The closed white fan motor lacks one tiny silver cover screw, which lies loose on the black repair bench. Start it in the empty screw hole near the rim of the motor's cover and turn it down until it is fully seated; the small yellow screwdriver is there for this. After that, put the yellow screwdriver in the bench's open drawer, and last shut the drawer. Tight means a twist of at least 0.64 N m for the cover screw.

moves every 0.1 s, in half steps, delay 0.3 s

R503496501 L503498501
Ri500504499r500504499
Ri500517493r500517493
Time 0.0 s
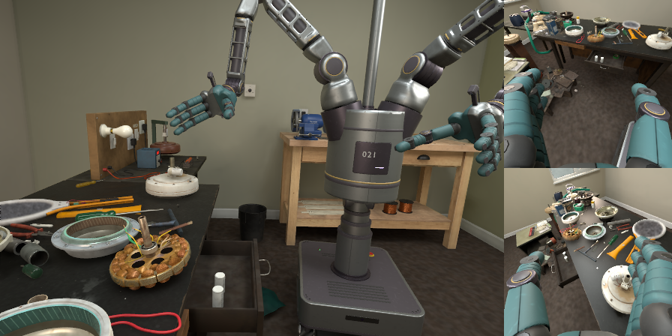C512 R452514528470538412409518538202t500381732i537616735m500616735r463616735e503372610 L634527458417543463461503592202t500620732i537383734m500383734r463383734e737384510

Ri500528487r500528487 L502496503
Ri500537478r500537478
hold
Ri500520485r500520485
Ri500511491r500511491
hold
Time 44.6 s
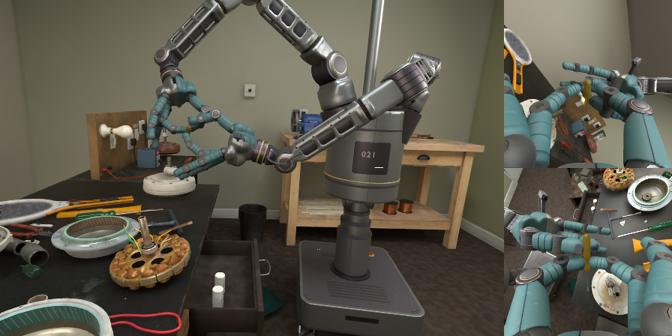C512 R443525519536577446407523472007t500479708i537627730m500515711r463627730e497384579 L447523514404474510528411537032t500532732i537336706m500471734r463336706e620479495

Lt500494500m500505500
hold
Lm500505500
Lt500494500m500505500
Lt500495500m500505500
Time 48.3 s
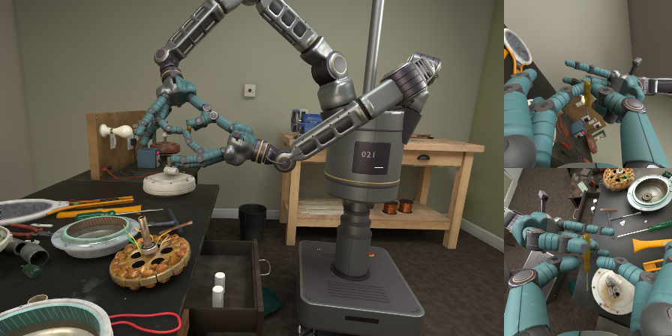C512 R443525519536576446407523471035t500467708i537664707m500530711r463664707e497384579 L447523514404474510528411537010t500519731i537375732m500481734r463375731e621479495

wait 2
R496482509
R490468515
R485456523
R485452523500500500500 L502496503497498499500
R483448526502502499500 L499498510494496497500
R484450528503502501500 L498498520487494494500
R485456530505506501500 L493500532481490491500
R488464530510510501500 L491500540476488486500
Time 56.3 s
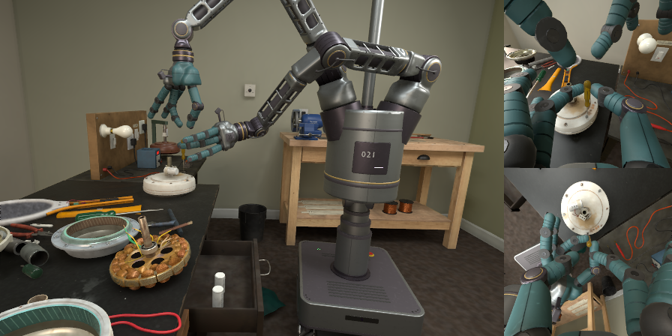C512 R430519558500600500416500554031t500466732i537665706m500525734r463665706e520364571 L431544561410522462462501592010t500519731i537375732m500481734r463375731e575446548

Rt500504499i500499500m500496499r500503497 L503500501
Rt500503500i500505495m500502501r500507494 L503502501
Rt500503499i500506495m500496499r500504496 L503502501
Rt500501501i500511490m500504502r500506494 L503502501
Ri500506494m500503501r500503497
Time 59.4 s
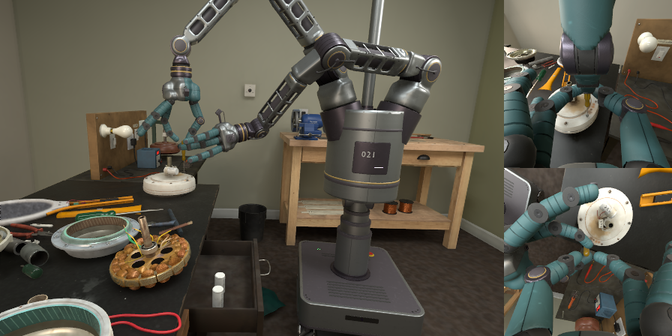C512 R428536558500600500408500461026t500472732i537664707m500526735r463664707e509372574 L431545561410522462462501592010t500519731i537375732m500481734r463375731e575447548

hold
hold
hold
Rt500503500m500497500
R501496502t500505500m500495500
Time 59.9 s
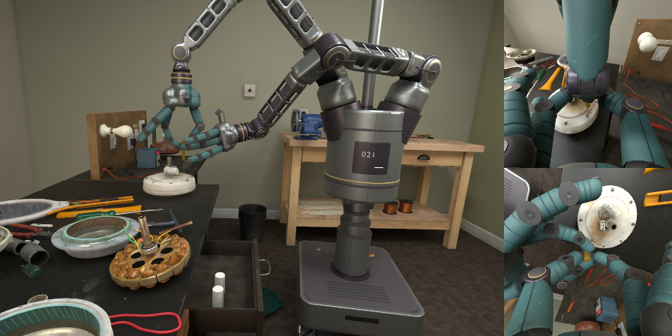C512 R429540558500600500408500461026t500472732i537664707m500526735r463664707e508373574 L431545561410522462462501592010t500519731i537375732m500481734r463375731e575447548

R499496503t500505500m500495500
Rt500505500m500495500
Rt500500499m500495500
Rt500503499i500499501m500496499r500499501
Rt500507497i500493506m500491496r500492507 L504500502
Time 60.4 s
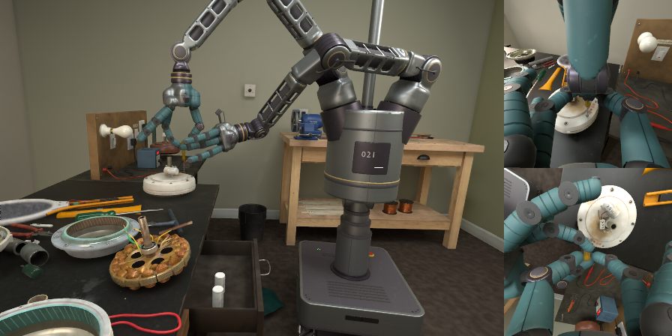C512 R428540558501600500408500461016t500476732i537664707m500520735r463664707e508374574 L431545561410522462462501592010t500519731i537375732m500482734r463375731e575447548

Rt500512496i500490508m500486493r500490508
Rt500512495i500490508m500485493r500490508
Rt500512496i500490508m500485494r500490508
Ri500490507r500490507
Ri500489507r500489507
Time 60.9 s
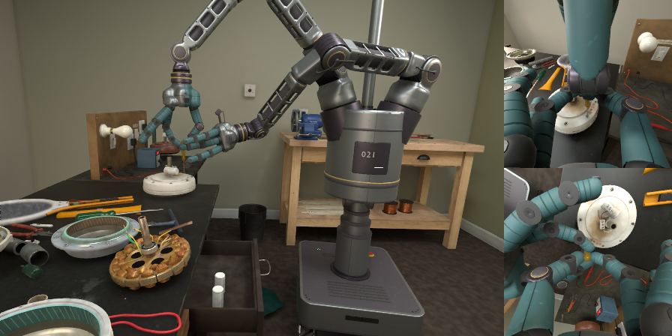C512 R428540558500600500408500461011t500477731i537655714m500516733r463655714e508374574 L431545561410522462462501592010t500519731i537375732m500482734r463375731e575447548

Ri500489507r500489507
Ri500489507r500489507
Ri500489506r500489506
Ri500489506r500489506
hold
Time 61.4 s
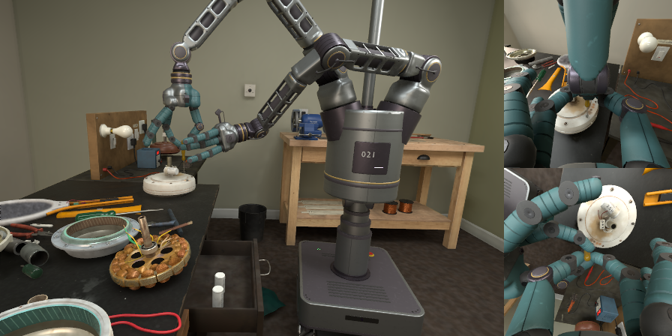C512 R428540558500600500408500461010t500478731i537638726m500516733r463638726e508374574 L431545561410522462462501592010t500519731i537375732m500482734r463375731e575447549

Ri500492504r500492504 Lt500492497m500514495
R501498502 Lt500497499m500505498
Lt500501500m500499500
R503498501 Lt500501500m500499500
Lt500502500m500498500
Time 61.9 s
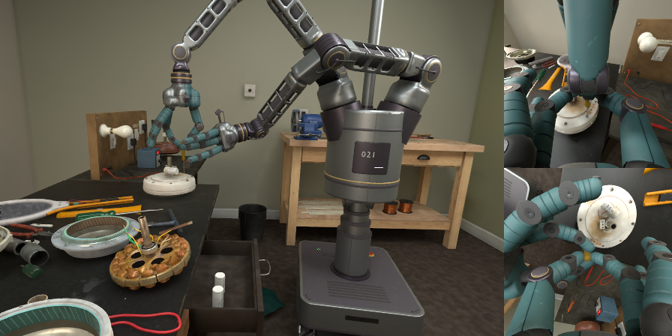C512 R428540558500600500408500461010t500478731i537626732m500516733r463626732e508374574 L431545561410522462462501592011t500520732i537375732m500481734r463375731e575447549

R504498502 L505506501t500502500m500498500
R504498502500508500500 L505514501t500504499m500497499
R504498502500542500500 L504518502
R504498502500580500500 L504514502t500503500i500489495m500498500r500489495
R503498501500602500500e504518451 L505508504i500475486r500475486
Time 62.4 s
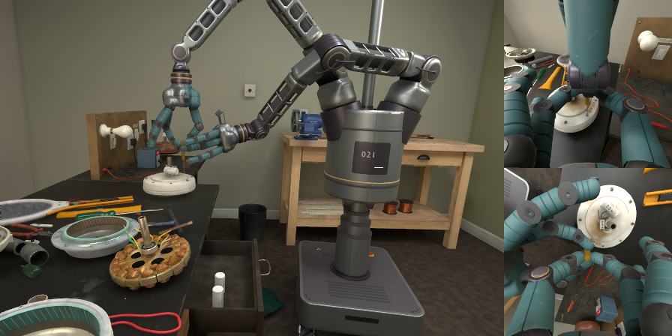C512 R428540558500600500407500463010t500478731i537625732m500516733r463625732e508374573 L431548561410523462462501592017t500523732i537375732m500478734r463375731e575448549

R503498501501606502500 Lt500502501i500474485r500474485
R504498500501606502500 Li500475484r500475484
R505498501498604501500 Li500484488r500484488
R504498502498604501500 Li500489491r500489491
R504498502499604503500
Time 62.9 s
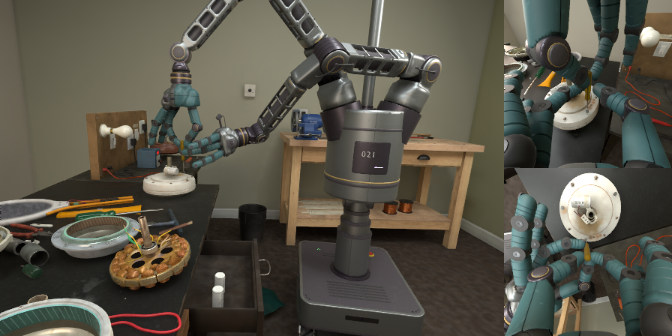C512 R428540559500600500416500555010t500478731i537625732m500516733r463625732e511376563 L432550561410522462461501592022t500526732i537344714m500476734r463344714e574451549

R504498500501604502500 Li500496496r500494494
R504498500501602502500 L503496501i500496496r500494494
R504496500500602500500 Lr500494494
R505496501500596500500 Li500492493r500494494
R503496501499562503500
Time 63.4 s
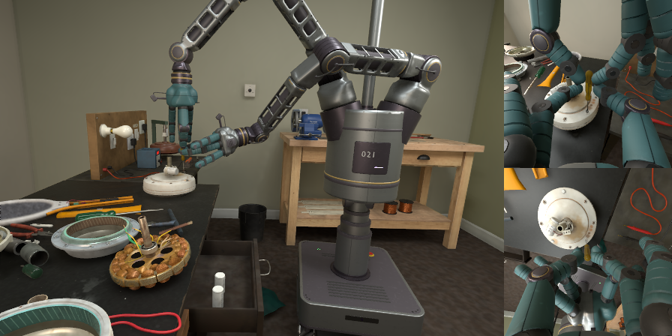C512 R428540559500600500497500600010t500478731i537625732m500516733r463625732e514379552 L432550561410522462461501592022t500526732i537344714m500476734r463342712e574451549

R505498497
Li500494494r500493494
Lr500493494
R507498496498502501500 Lt500500499
R510498497498490501500 Li500494494
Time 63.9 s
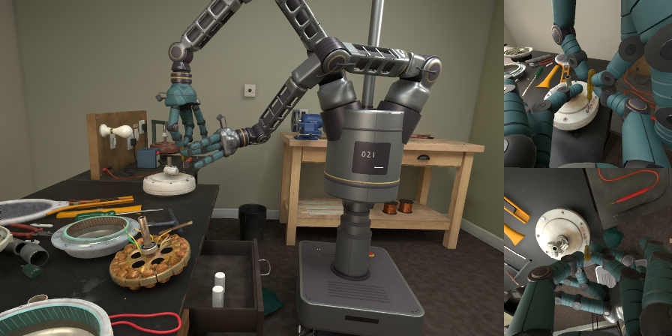C512 R428540559500600500531499595010t500478731i537625732m500516733r463633728e516382546 L432550561409522464464501593023t500527732i537339710m500476734r463342712e575451548

R511498496498474501500 Lt500500499i500494494
R511498498498466501500
R509498499498466501500
R505498501498478501500
R504496500
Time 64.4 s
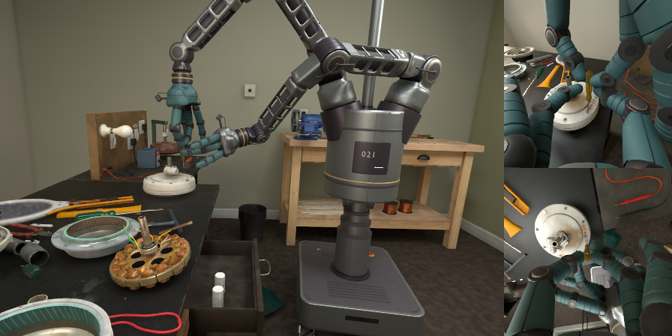C512 R430540559500600501512499599010t500478731i537625732m500516733r463628731e516381548 L432550561410522463462501593023t500527731i537341711m500476734r463336707e575451549

hold
hold
Lt500500501
R503494501
hold
R504494500
